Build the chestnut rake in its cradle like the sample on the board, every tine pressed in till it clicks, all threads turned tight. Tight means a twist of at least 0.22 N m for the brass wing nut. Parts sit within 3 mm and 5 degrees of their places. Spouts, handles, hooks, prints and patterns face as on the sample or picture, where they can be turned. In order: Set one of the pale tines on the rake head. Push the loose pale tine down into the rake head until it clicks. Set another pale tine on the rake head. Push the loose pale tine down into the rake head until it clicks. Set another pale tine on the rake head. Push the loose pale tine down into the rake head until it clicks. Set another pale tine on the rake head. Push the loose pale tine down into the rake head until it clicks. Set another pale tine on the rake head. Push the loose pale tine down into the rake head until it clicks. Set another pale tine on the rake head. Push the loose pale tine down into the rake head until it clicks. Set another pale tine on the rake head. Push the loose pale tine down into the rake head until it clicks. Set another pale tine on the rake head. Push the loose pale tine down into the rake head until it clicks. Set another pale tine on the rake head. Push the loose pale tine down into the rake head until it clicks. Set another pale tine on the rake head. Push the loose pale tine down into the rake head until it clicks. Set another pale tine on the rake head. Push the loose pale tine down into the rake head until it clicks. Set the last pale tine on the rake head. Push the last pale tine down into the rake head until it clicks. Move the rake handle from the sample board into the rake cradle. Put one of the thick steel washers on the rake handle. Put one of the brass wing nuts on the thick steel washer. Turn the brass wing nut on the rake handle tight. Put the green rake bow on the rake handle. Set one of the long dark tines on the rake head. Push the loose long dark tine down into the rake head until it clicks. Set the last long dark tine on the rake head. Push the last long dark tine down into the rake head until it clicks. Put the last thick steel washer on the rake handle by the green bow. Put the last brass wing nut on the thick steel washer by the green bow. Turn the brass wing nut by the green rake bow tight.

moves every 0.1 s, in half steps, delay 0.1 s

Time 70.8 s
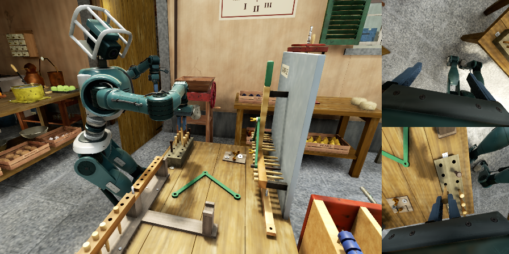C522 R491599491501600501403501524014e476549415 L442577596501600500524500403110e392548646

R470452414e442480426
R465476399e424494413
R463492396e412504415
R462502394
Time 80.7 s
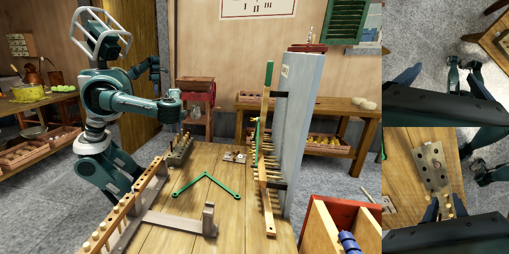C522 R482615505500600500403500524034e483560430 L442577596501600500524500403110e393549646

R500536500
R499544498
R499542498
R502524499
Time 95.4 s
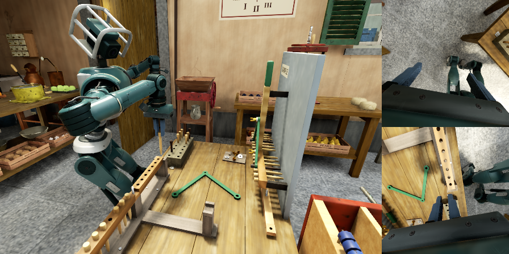C522 R470590436500600500403500524014e420551380 L442577596501600500524500403110e392548646

R464500397e378516499
R463500396e383498508 Le498498501
R462502398e388476519
R463502405e405474521
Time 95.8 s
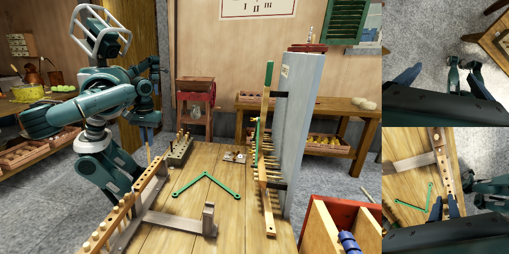C522 R462590413500600501403500525014e395550382 L442577596501600500524500403110e392548646

R471504416e428476521
R480518438e453478517
R487530462e468484512
R493522481
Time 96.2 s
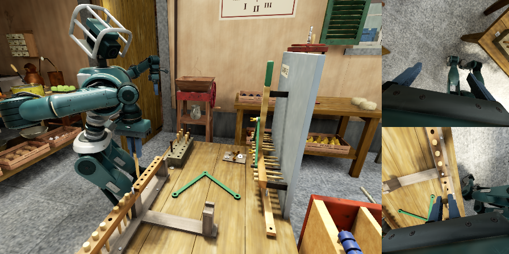C522 R457593400500600500403500524014e383546385 L442577596501600500524500403110e392548646

R497508495
hold
hold
hold
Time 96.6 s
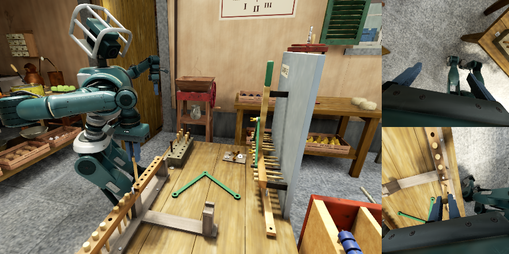C522 R456594399500600500403500524014e382546386 L442577596501600500524500403110e392548646

R501510502
R502520504
R502524504
R501526502
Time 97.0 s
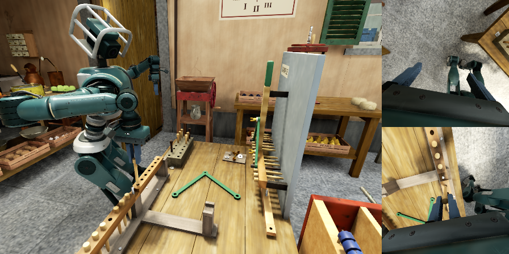C522 R457598399500600500403500524014e382546386 L442577596501600500524500403110e392548646

R500532500
R498538501
R500540500
R500538500500500500510e502504499
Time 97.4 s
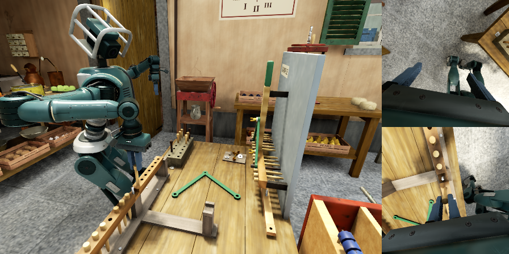C522 R457605400500600500403500524014e383545386 L442577596501600500524500403110e392548646

R500522500500500500509e502508499
hold
R500500500
R500498500
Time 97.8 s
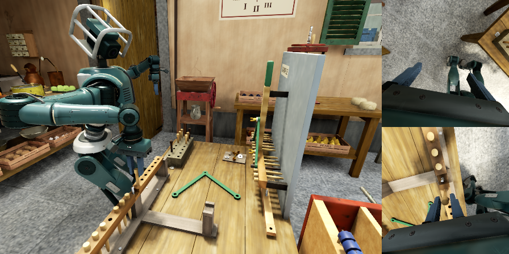C522 R457608400500600500403500524023e383546386 L442577596501600500524500403110e392548646

R500484500
R500468500
R500462500
R500464500
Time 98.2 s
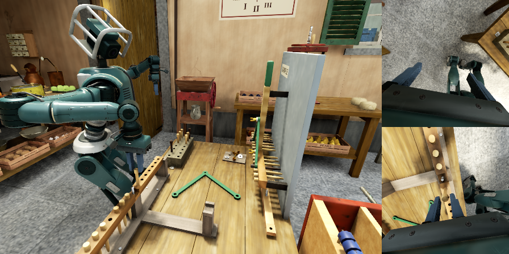C522 R457603400500600500403500524023e382546386 L442577596501600500524500403110e392548646

R500478500
R500492500
hold
R500500500500500500477
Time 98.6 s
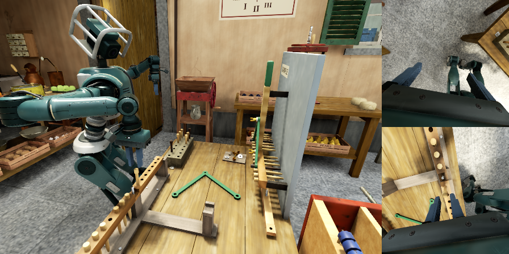C522 R457600400500600500403500524023e382545386 L442577596501600500524500403110e392548646

hold
hold
hold
R500504500
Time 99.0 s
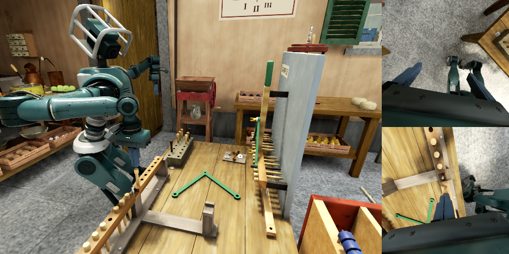C522 R457600400500600500403500524000e382545386 L442577596501600500524500403110e392548646

R500520500
R500540500
R500552500e499506498
R500558500e505508497
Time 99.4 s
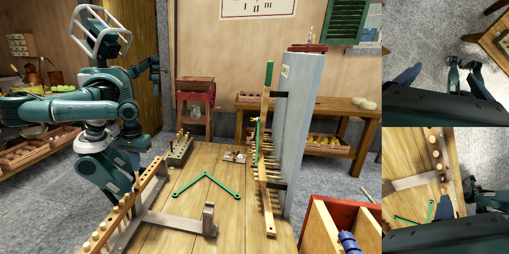C522 R457606400500600500403500524000e383546386 L442577596501600500524500403110e392548646

R500562500e507506496
R499560498
R499548498
R499538498
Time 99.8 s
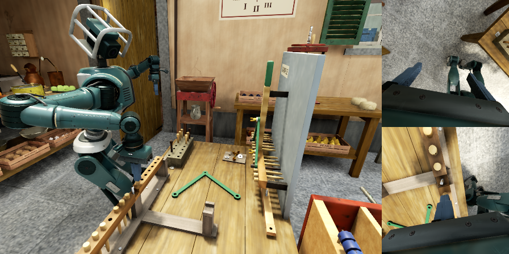C522 R457616400500600500403500524000e384546385 L442577596501600500524500403110e392548646

R499528498
hold
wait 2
R500504500
R501480506501500502534
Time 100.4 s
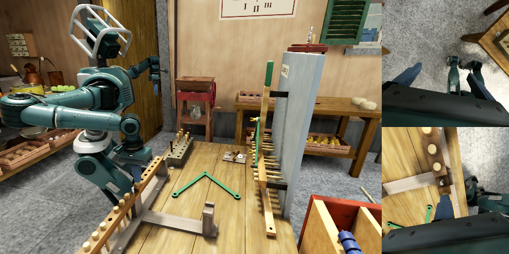C522 R457616400500600500403500524000e384546385 L442577596501600500524500403110e392548646

R509452531e503504496
R514436563e522510491
R521458586
R526484596
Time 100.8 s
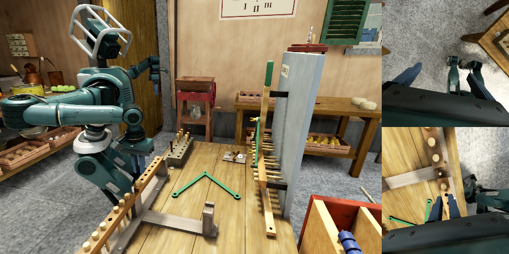C522 R459607409500600500403500524024e389547383 L442577596501600500524500403110e392548646

R527498603
R526500604
R524500605
R526500604
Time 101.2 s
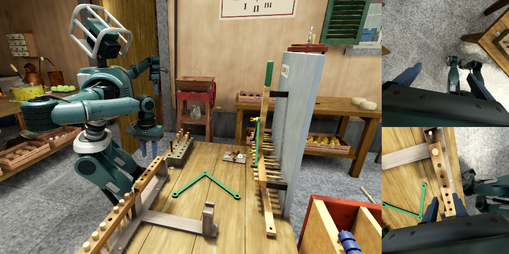C522 R465606433500600500403500524034e412548380 L442577596501600500524500403110e392548646

R526502604
R527502605
R527500605
R527500605
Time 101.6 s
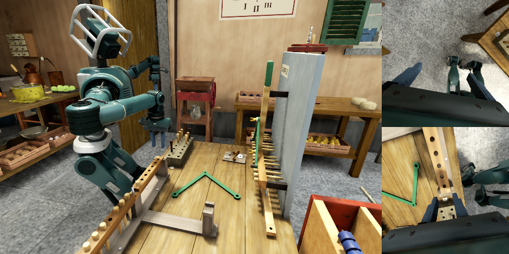C522 R470606456500600500403500524034e442552386 L442577596501600500524500403110e392548646

R527500605e627514573
R526500604e614506583
R526500604e603506592
R524502605e590504593
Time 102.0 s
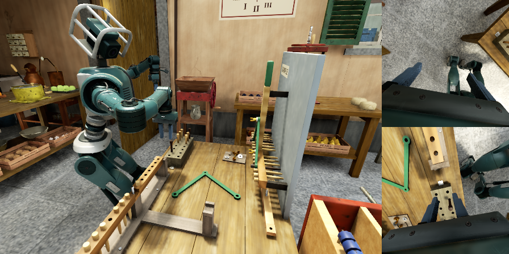C522 R475606475500600500403500525034e467555403 L442576596501600500524500403110e392547646

R524500605e578504597
R526498604
R526500604
R526502599
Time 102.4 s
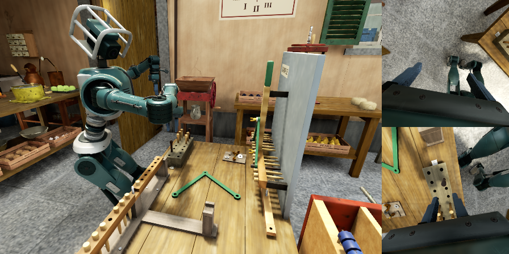C522 R480606498500600500403500525034e482555425 L442577596501600500524500403110e392548646

R521514581
R515528560
R508540534
R505544515
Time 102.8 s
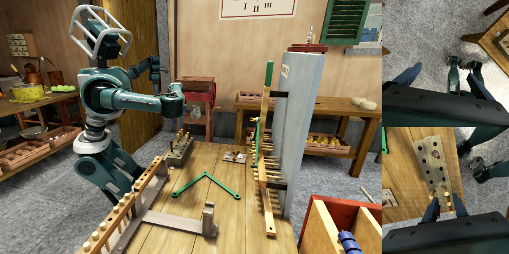C522 R484610514500600500403500525034e486558439 L442577596501600500524500403110e392548646

R502530504
R500510500
hold
hold
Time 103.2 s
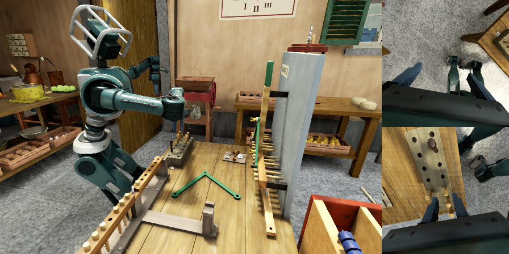C522 R484615515500600500403500524034e486560439 L442577596501600500524500403110e392548646

R500500500
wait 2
R500518500
R499534498
R499542498
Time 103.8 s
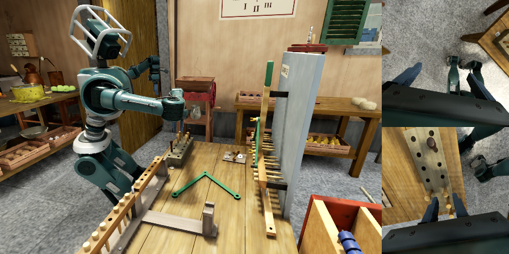C522 R484619514500600500403500524034e486562439 L442577596501600500524500403110e392548646

R499540498
R500524500
R500508500
hold
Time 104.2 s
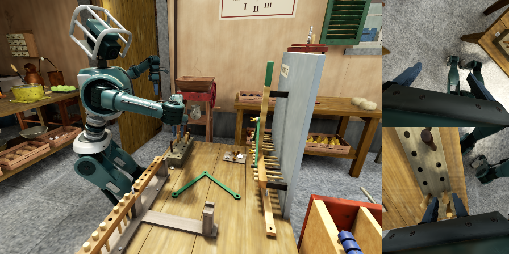C522 R484624514500600500403500524034e486565439 L442577596501600500524500403110e392548646

R499500498500500500466
hold
R500500500
hold
